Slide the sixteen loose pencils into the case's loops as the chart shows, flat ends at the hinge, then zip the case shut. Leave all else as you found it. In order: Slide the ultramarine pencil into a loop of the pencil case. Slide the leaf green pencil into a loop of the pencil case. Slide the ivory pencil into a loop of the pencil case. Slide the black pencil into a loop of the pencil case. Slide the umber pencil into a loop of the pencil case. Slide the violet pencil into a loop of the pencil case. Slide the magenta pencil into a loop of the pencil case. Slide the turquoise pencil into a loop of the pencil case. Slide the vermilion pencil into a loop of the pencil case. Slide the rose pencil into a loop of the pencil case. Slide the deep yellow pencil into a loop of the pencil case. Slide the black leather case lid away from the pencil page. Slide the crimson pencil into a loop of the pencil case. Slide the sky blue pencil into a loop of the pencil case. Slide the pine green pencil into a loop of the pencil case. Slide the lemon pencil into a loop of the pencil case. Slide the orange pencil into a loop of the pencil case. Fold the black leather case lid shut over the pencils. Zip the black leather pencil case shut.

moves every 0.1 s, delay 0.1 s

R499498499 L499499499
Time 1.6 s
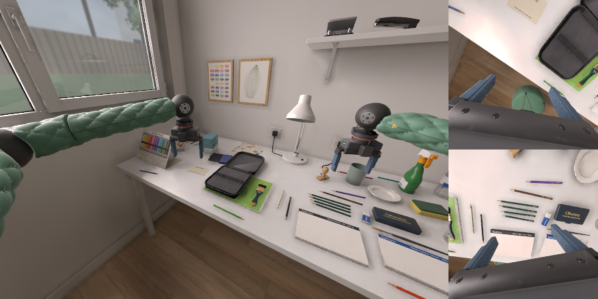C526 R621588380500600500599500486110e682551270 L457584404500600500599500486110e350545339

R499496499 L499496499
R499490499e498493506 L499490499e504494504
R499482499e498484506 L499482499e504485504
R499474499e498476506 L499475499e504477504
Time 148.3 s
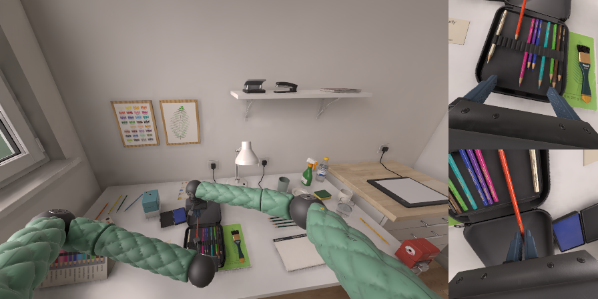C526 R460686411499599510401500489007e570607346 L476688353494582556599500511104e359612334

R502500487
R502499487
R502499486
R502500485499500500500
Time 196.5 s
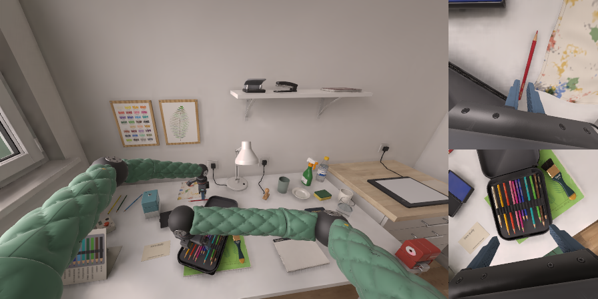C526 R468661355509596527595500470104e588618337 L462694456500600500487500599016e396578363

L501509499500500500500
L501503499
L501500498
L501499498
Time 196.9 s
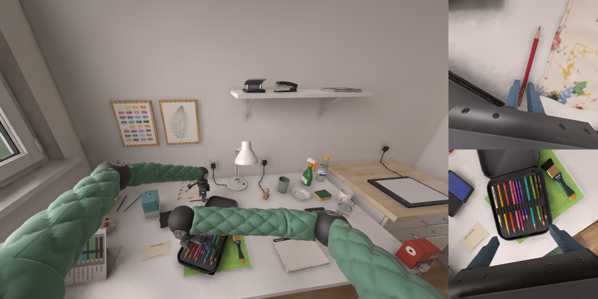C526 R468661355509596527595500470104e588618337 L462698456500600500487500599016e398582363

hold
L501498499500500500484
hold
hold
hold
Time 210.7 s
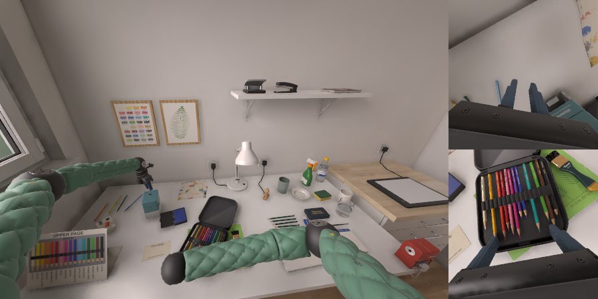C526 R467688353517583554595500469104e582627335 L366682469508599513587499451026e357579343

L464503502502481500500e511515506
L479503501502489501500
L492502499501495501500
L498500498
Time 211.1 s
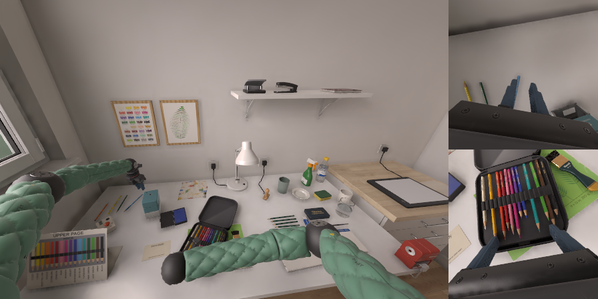C526 R468688353517583554595500469104e582627335 L353684470505598517596500473026e357580342

hold
L501498499
hold
hold
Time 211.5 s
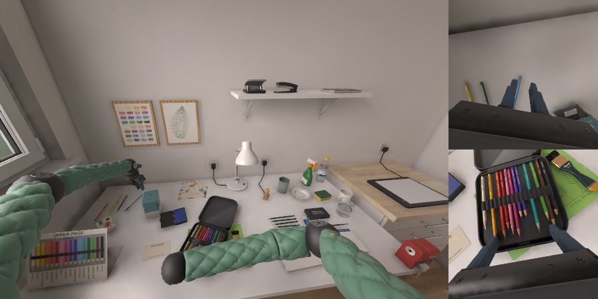C526 R467688353517583554595500469104e582627335 L352684470505598517596500474026e356581342

L500504496
L498510494
L495518492
L494522492
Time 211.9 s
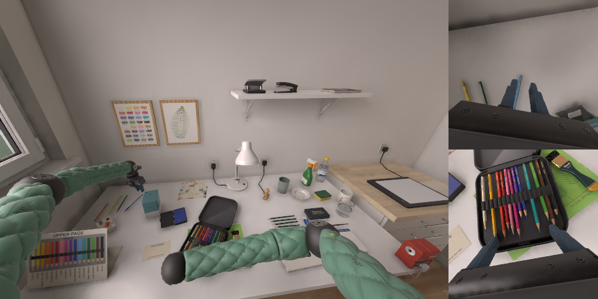C526 R467688353517583554595500469104e582627335 L351688469505598517596500474026e356582342

L496522493
L499516496
L501510497
L501504498
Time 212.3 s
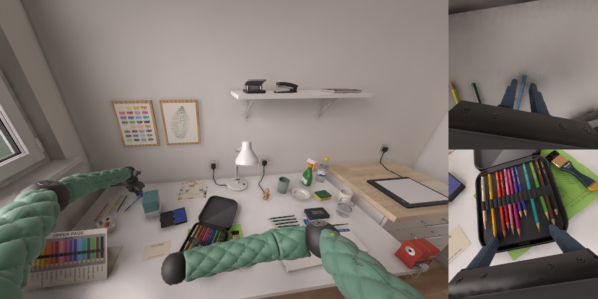C526 R468688353517583554595500469104e582627335 L350697467505598517596500474026e358588342

hold
L501499499500500500474
hold
hold
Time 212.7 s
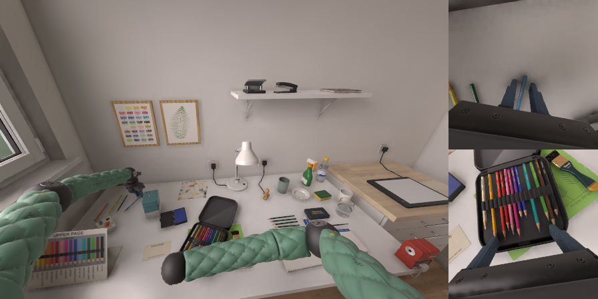C526 R467688353517583554595500469104e582627335 L350698467505598517596500474024e359590342

hold
hold
L502499498
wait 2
L502489498
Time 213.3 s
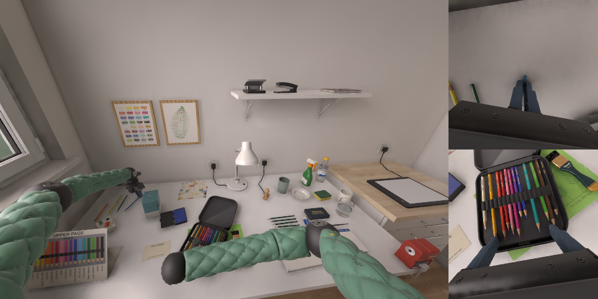C526 R467688353517583554595500469104e582627335 L349698467505598517596500474006e359590342

L502478498e503494505
L503461498e496483502
L509448498e492475499
L517441496e490471497
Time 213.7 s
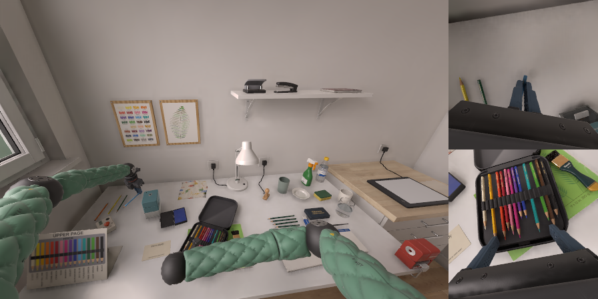C526 R468688353517583554595500469104e582627335 L351687467505598517596500474006e355583340

L529442495501500500500e490473496
L541449494e494476496
L550458492501501499500e498479499
L557469491502501499500
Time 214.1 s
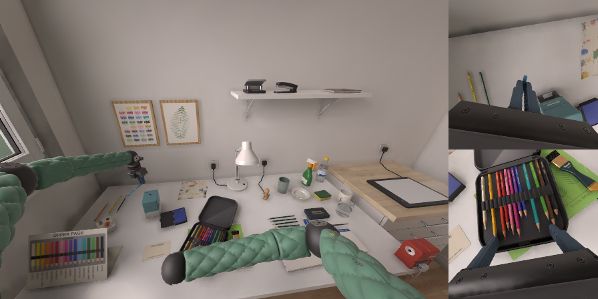C526 R468688353517583554595500469104e582627335 L364665465505598519596501474006e347568336

L562477489502501499500
L565484487502501499500e508493508
L565487485502501499500e509494509
L562492482502501499500e510496509
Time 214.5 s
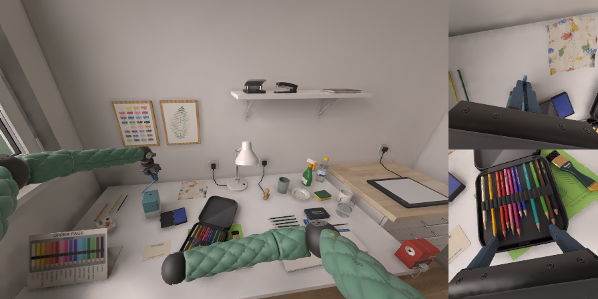C526 R467689353517583554595500469104e582627335 L390657461506597522596501472006e345562335

L563497477502501499500e510497509
L560501474502501499500e510498509
L559506470502501499500e509503508
L551510470e510505509
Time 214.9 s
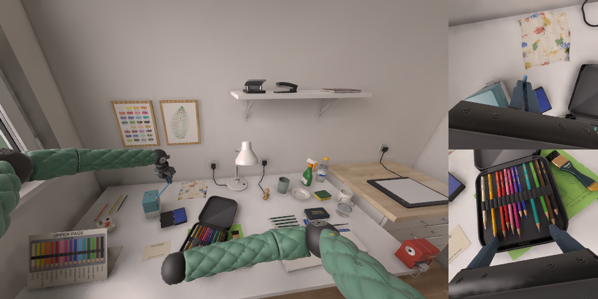C526 R467688353517583554595500469104e582627335 L416656451507596526596500471006e347558337

L540512472501500499500e509505508
L529511478
L519508484
L517507484
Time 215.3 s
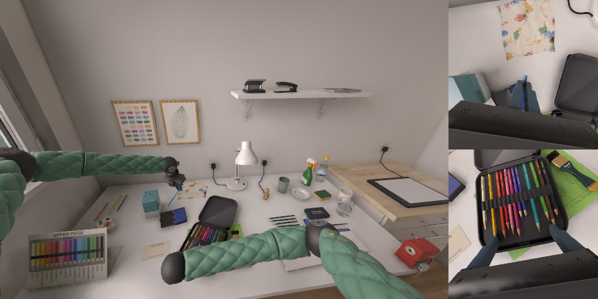C526 R467688353517583554595500469104e582627335 L431661441508596527596500471006e349558338

L521510481501501500500
L532514474e511508510
L542516470e517507514
L551515469501500499500e521509517
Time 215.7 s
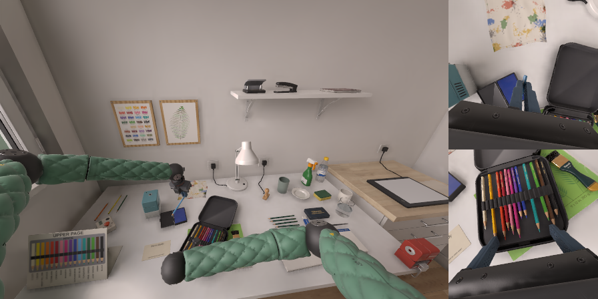C526 R467688353517583554595500469104e582627335 L442667432508596528596500470006e350560340

L555514470e526512520
L561509473e534511525
Re502507497 L562504478500501500500e538509526
L562501484e541510526
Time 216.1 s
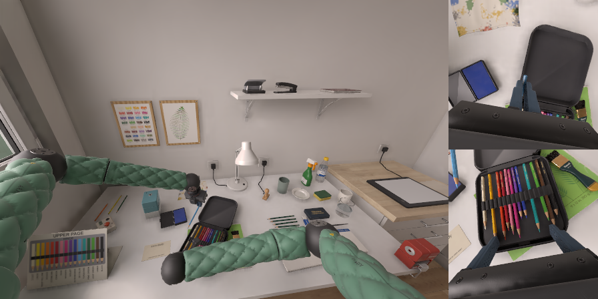C526 R467688353517583554595500469104e582626335 L466672420509595529596500470006e360562348

L561501488e544507526
L552510490e543513523
L540519492e535518517
L524521495501500500500e525518511
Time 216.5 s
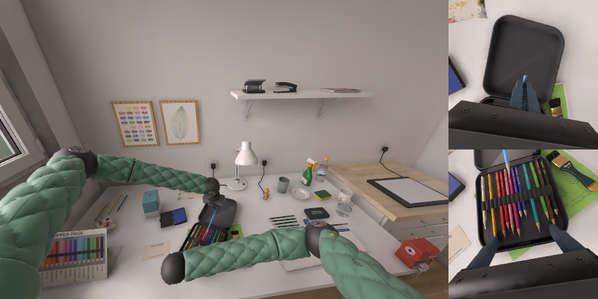C526 R466688353517583554595500469104e581627335 L489676415509595528595500470006e376566357

L511519497e515515506
R502510499 L503511499
hold
R502509499
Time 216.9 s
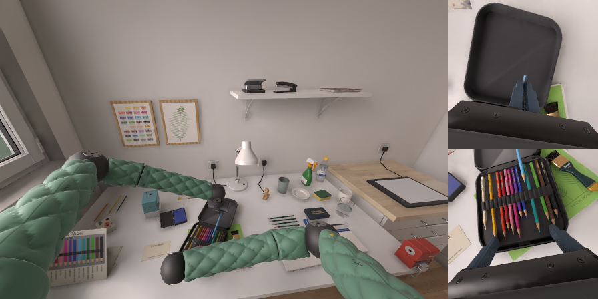C526 R467688353517583554595500469104e581627335 L493682414509595529595500470006e383571360

L500499499
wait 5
L500499499
hold
L500499499
hold
hold
L499500497
L498503494
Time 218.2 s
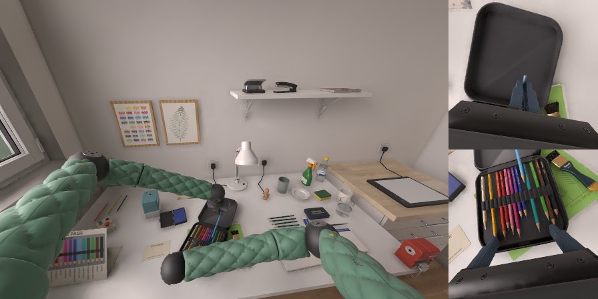C526 R467688353517583554595500469104e581627335 L493683414509595529595500470006e383571360

L496505490499500500500
L496505486498500500500
L496504485497500501500
L496502486
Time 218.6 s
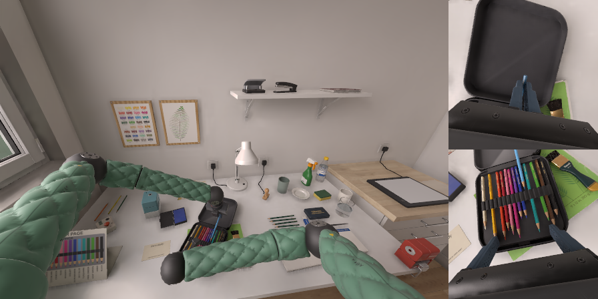C526 R467688353517583554595500469104e581627335 L491685411509596528595499470006e381572359

L497501487498500501500
L497501488
L497500488499500500500
L497500487
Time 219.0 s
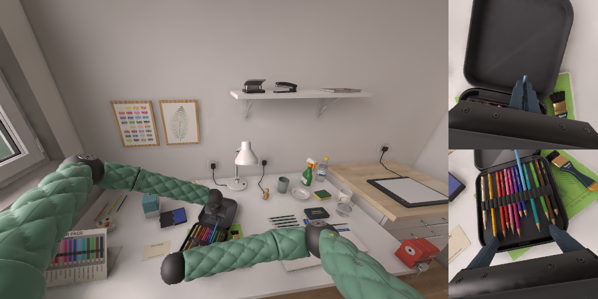C526 R467688353517583554595500469104e581627335 L490686406508596525595500470006e379573358

L497500486
L497500486
L497499486
L496499486
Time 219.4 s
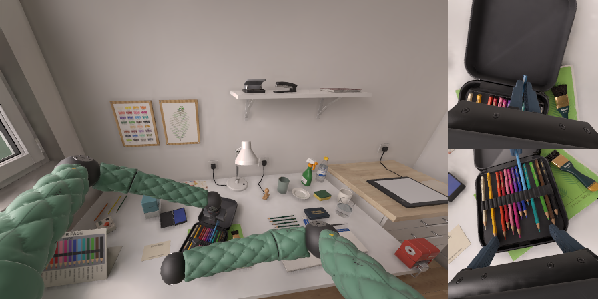C526 R467688353517583554595500469104e581627335 L488686401508597525595499470006e377573357

L496499486
L497500486
L497500486
L497500486499500501500
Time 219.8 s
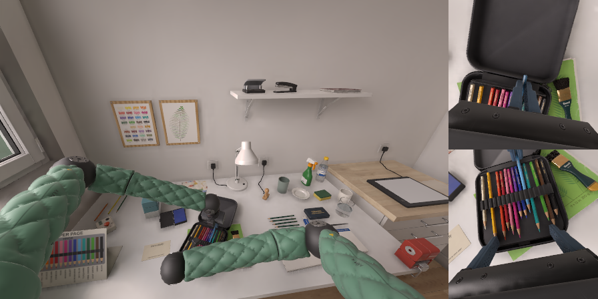C526 R467688353517583554595500469104e581627335 L487686397508597525595499470006e374574355

L497500486
L497500486
L497500485
L496499486
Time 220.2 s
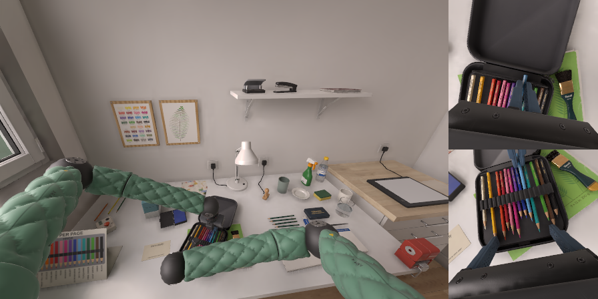C526 R467688353517583553595500469104e581627335 L485686392508597524595500470006e372574354

L496499486499500500500
L497499486
L498499489
hold
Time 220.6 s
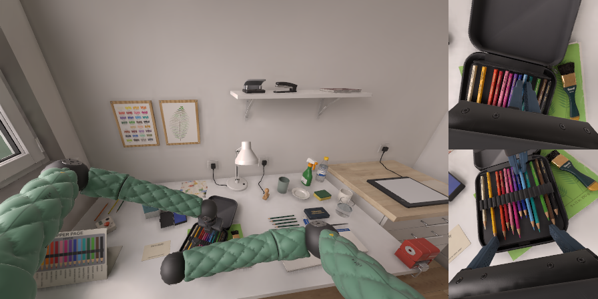C526 R467688353517583553595500469104e581627335 L484686387508597524595500470006e370575353

hold
hold
L501499499
hold
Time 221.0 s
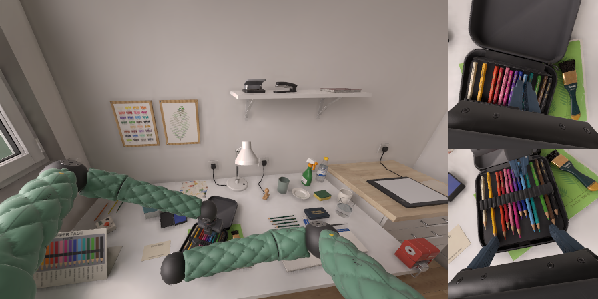C526 R467688353517583553595500469104e581627335 L483686386508597523595500470006e369575352

hold
hold
L501499499500500500500
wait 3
L501498499500500500510
hold
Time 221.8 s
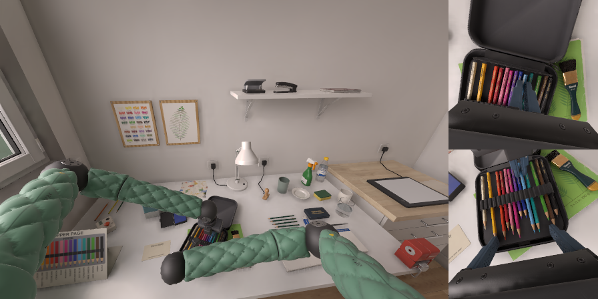C526 R467688353517583553595500469104e581627335 L483687386507597523595500470006e370575353

hold
hold
L500497499
L500490499501500500500
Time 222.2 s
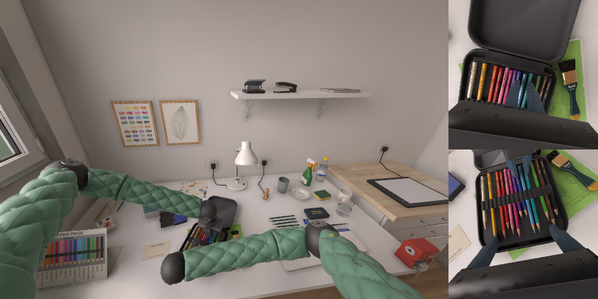C526 R467688353517583553595500469104e581627335 L484686386508597523595500470016e370575353

L499481500501500500510
L494474506500499500500
L488474516e491484496
L479483530500498500500e491488495
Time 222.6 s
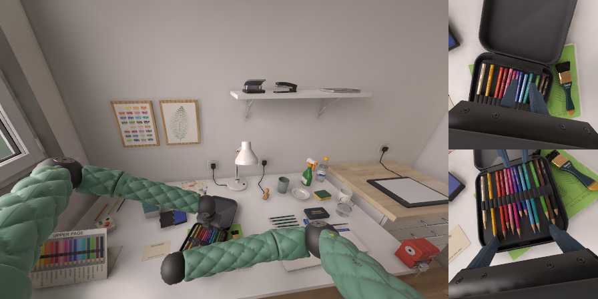C526 R467688353517583553595500469104e581627335 L481678388508597523596500471026e367572352

L472494539500497501500e490495494
L466498546499496501500e490496494
R502510500 L465500548499496500500e494498496
L464501550500496500500e496501497
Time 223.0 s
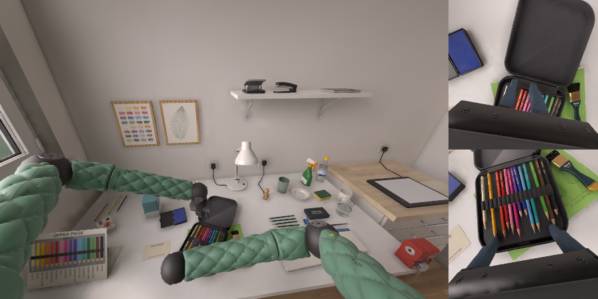C526 R467688353517583554595500469104e581627335 L469676406506597523597500475026e362567349

L464501549500496500500e499504499
R502509500 L463501549500496501500e503504502
L463501548500496501500e503505502
L462500547500496500500e506507504
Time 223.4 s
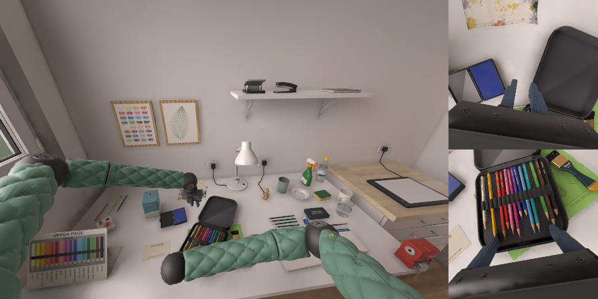C526 R467688353517583554595500469104e581627335 L453677428504597522598500481026e360567347

L459500545500496500500e505508503
L456500541500496500500e505508503
L453501538500496501500e504511502
L450500535500496501500e504510502
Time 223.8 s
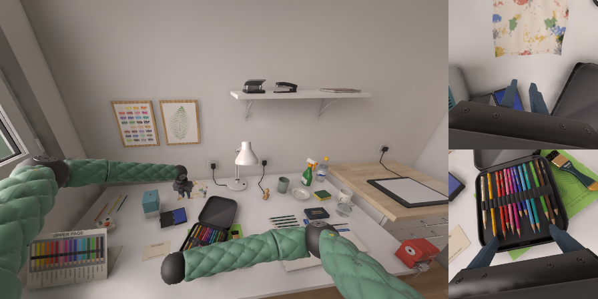C526 R467688353517583553595500469104e581627335 L435678447503598521599499487026e360569347

L447501531500496501500e503510501
L445500527500496500500e502512501
L444500523499495500500e502514500
L440500519499495500500e501512499
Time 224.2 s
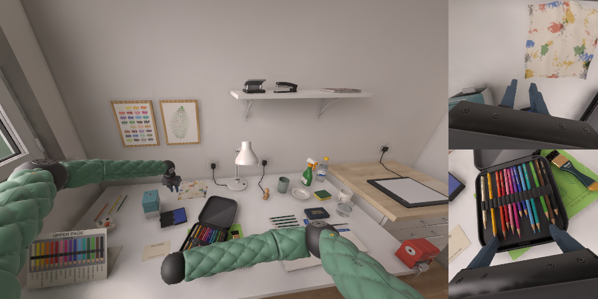C526 R467688353517583553595500469104e582627335 L412679460502598520600499493026e359571346

L440501514500496501500e500510498
L440501509500496501500e499513498
L441500506500496500500e499513498
L438499503500496500500
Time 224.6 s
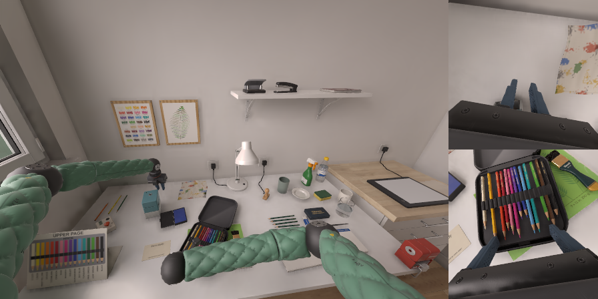C526 R467688353517583554595500469104e582627335 L386680466501598519600500499026e356574343

L439500500500496501500
L437501499500496501500
L438500500500496500500e505514502
L437500499499496500500e510515505
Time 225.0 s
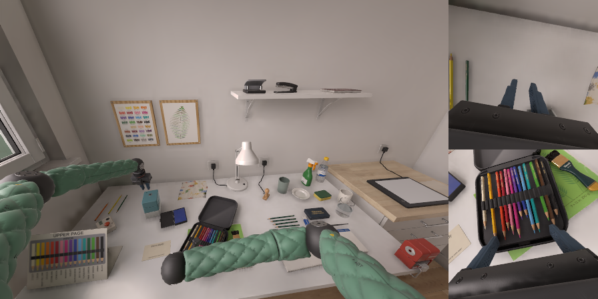C526 R467688353517583554595500469104e582627335 L360681467500598519600500505026e352578339

L441499500499496501500e515518508
L445500498500497501500e517521512
L451501498500497501500
L466502498
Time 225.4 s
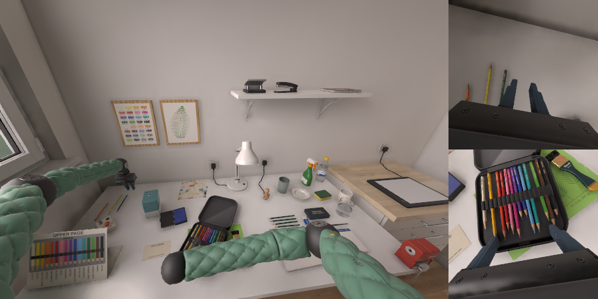C526 R467688353517583553595500469104e582627335 L334682467499598517600500510026e353581339

L481504498
L493502498500499501500
L499499498
hold
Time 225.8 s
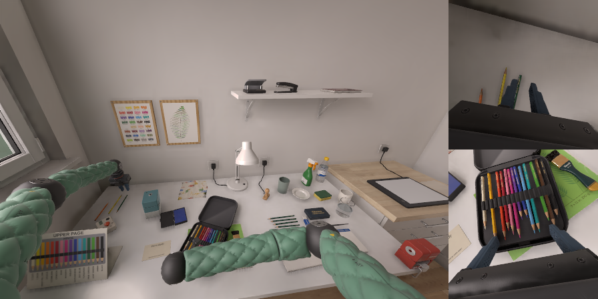C526 R468688353517583553595500469104e583627335 L327684467498599517599500512026e356586341

L501497497500500500500
hold
hold
L502503495
L501509490
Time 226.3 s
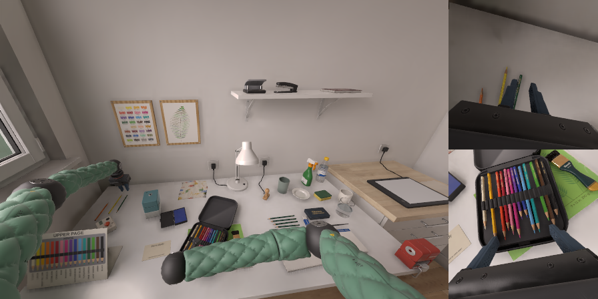C526 R467688353517583554595500469104e582627335 L326684467498599517599500512026e356586341

L499517485
L499521483
L501521487
L501517493
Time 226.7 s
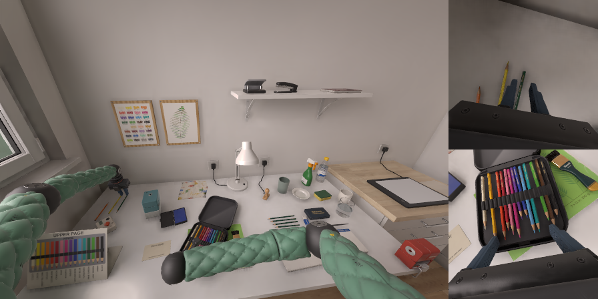C526 R467688353517583554595500469104e582627335 L326692462498599517599500512026e353588338

L502510497
L502505498
hold
L501498498
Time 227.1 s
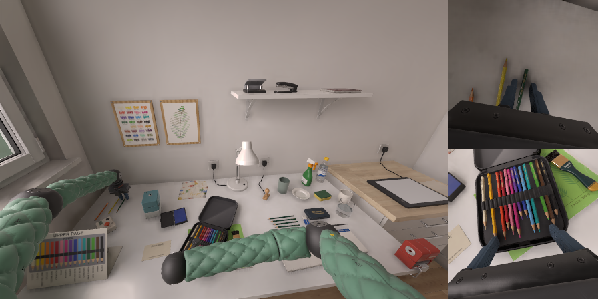C526 R467688353517583553595500469104e582627335 L326698461498599517599500512026e354592338

hold
L501498498500499500474
hold
hold
hold
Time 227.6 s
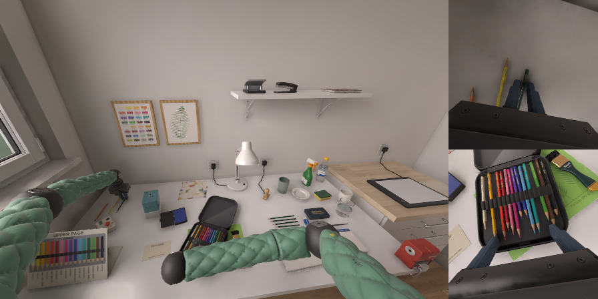C526 R467688353517583554595500469104e582627335 L325698461498599517599500513007e354592338

hold
hold
L503489498e509501507
L503479498e502491503
L506463496501501501500e490481498
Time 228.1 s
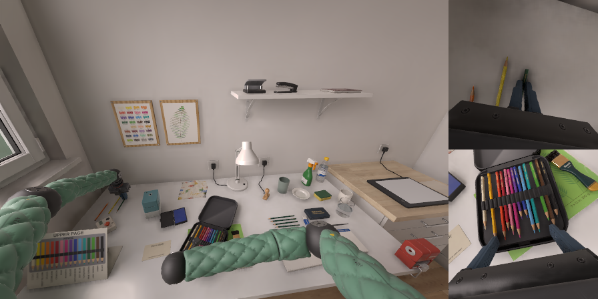C526 R467688353517583554595500469104e582627335 L326696461498599517599500513007e353591337

L512451492e482473491
L524448486500501500500
L537452480500502499500
L546463476500503499500
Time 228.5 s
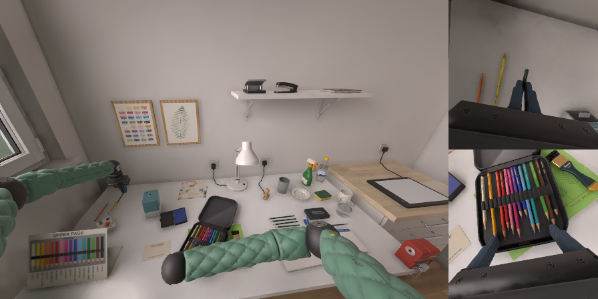C526 R468688353517583554595500469104e583627335 L333677457497598518599501511007e342577330

L552470472501503500500e483482483
L556476470501503500500e487484486
R503510499 L555478471500504500500
L556480471500504499500
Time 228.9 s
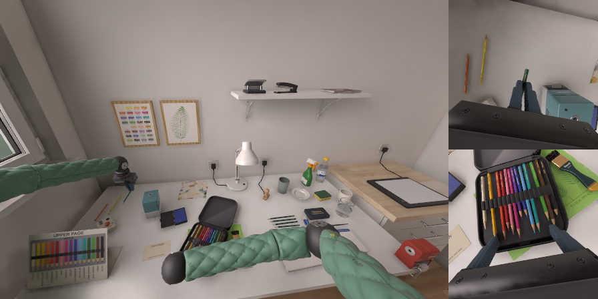C526 R468688353517583554595500469104e583627335 L355665446498598520600501507007e332566319

L558481472500503499500
L558484473500503500500e500495500
L561487474500503500500e504495506
L562491477500503500500e507497510
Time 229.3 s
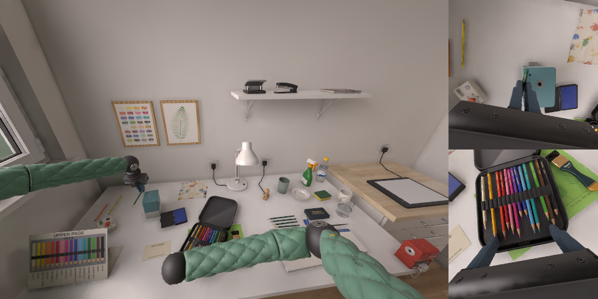C526 R468689354517583554595500469104e583628335 L379659435499598521600501502007e328563315

L563495479e511500515
L562500482500502499500e515503520
R502509499 L563505484e519502525
L564512487501501500500
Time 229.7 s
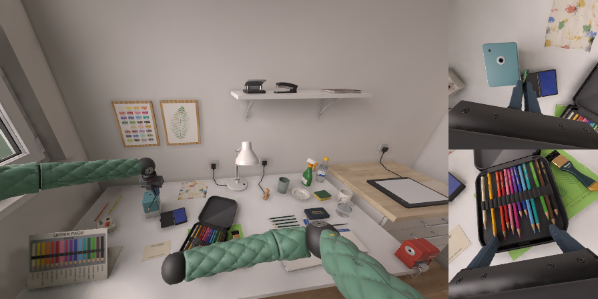C526 R467688354517583554595500469104e582627335 L405657426500598521600500499007e331562319

L563517491
L559523495e533512536
Re501504497 L558527498e537514537
L557526498500501500500e537516534
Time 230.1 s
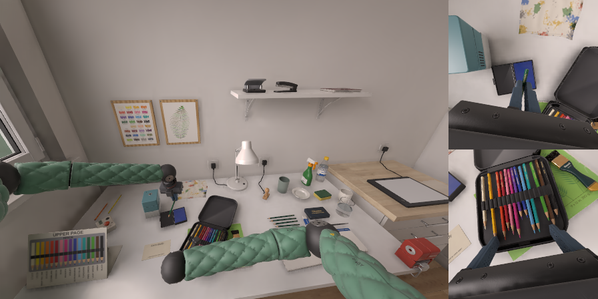C526 R467687353517583554595500469104e582626336 L431665423500598522600501498007e341563331

L559523496501502499500e539515533
L561522493501504499500e540518531
L561516492502505500500e539515528
R502510499 L562509487502507500500e539512526
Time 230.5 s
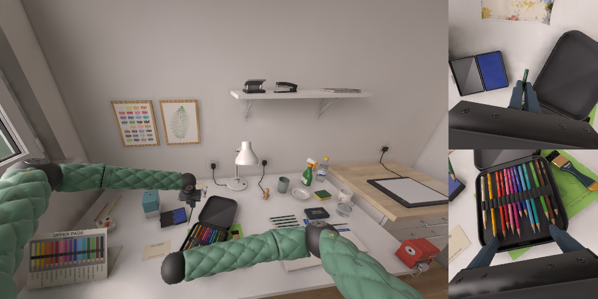C526 R467688353517583554595500469104e582627335 L456676421501597523600500494007e357570344

L563502482503509500500e537510523
L561494479504511499500e534506520
R502509499 L558492476504512499500e530503517
L550498478503511499500e529506515
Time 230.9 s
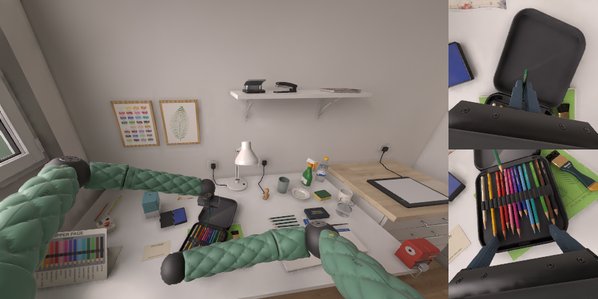C526 R467688353517583554595500469104e581627335 L481677414505596527598500481007e371573354

L541507482503509499500e528511513
L524514490502505500500
L511516494501503500500
L503511497
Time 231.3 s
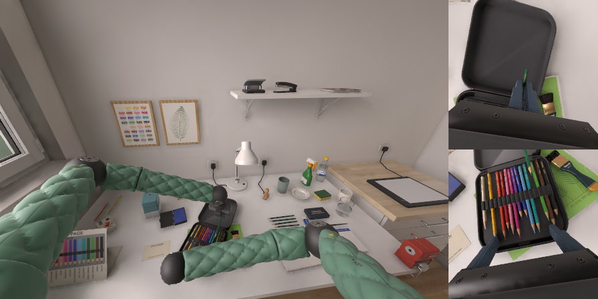C526 R466688353517583554595500469104e581627335 L495681408508595529595501470007e380575359

hold
hold
hold
L500501498
L498504495499499500500
